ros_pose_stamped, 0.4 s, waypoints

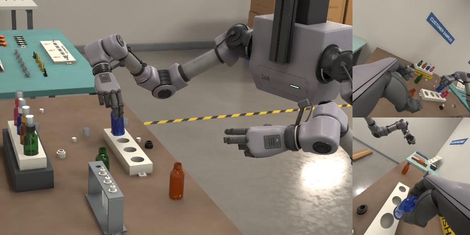R 501 -343 142, -7 18 -98, 39 91 14, 34, tips 15 21 124, 23 70 125, 5 69 125, -12 42 56, -28 39 51. L 501 203 251, -26 -90 -34, -96 27 0, 62, tips 15 -9 125, 24 -85 125, 5 -86 125, -11 -40 66, -27 -37 60. Base. Camera 1552 1077 787, -64 -69 -35, -74 67 5
right_pose: {position: {x: 0.5008, y: -0.3433, z: 0.1417}, orientation: {x: -0.196, y: -0.976, z: -0.081, w: 0.053}}
right_gripper: {position: 0.0337}
right_thumb: {thumb_x: 0.0151, thumb_y: 0.0209, thumb_z: 0.1242}
right_index: {index_x: 0.0225, index_y: 0.0701, index_z: 0.1254}
right_middle: {middle_x: 0.0050, middle_y: 0.0692, middle_z: 0.1249}
right_ring: {ring_x: -0.0117, ring_y: 0.0421, ring_z: 0.0556}
right_little: {little_x: -0.0276, little_y: 0.0394, little_z: 0.0512}
left_pose: {position: {x: 0.5013, y: 0.2029, z: 0.2508}, orientation: {x: 0.494, y: -0.653, z: 0.345, w: 0.459}}
left_gripper: {position: 0.0618}
left_thumb: {thumb_x: 0.0153, thumb_y: -0.0086, thumb_z: 0.1247}
left_index: {index_x: 0.0240, index_y: -0.0853, index_z: 0.1254}
left_middle: {middle_x: 0.0050, middle_y: -0.0855, middle_z: 0.1250}
left_ring: {ring_x: -0.0113, ring_y: -0.0400, ring_z: 0.0659}
left_little: {little_x: -0.0270, little_y: -0.0374, little_z: 0.0595}
base: {forward: 0.0000, left: 0.0000, turn_left: 0.000}

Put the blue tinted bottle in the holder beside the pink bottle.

right_pose: {position: {x: 0.4774, y: -0.3545, z: 0.1257}, orientation: {x: -0.084, y: -0.990, z: -0.089, w: 0.077}}
right_gripper: {position: 0.0198}
right_thumb: {thumb_x: 0.0160, thumb_y: 0.0338, thumb_z: 0.1222}
right_index: {index_x: 0.0215, index_y: 0.0611, index_z: 0.1234}
right_middle: {middle_x: 0.0050, middle_y: 0.0638, middle_z: 0.1232}
right_ring: {ring_x: -0.0116, ring_y: 0.0422, ring_z: 0.0555}
right_little: {little_x: -0.0276, little_y: 0.0404, little_z: 0.0503}
left_pose: {position: {x: 0.5015, y: 0.2023, z: 0.2499}, orientation: {x: 0.494, y: -0.653, z: 0.345, w: 0.459}}
left_gripper: {position: 0.0624}
left_thumb: {thumb_x: 0.0153, thumb_y: -0.0086, thumb_z: 0.1248}
left_index: {index_x: 0.0243, index_y: -0.0851, index_z: 0.1254}
left_middle: {middle_x: 0.0050, middle_y: -0.0854, middle_z: 0.1250}
left_ring: {ring_x: -0.0114, ring_y: -0.0399, ring_z: 0.0660}
left_little: {little_x: -0.0272, little_y: -0.0374, little_z: 0.0593}
base: {forward: -0.0002, left: 0.0005, turn_left: 0.001}
